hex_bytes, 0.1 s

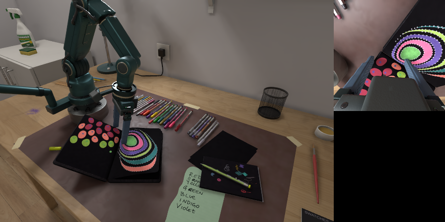R -165 404 483, -23 97 0, 48 11 -87, 73. Camera 434, -1 56 83, 100 2 0

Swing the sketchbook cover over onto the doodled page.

8078087F48167C9806268
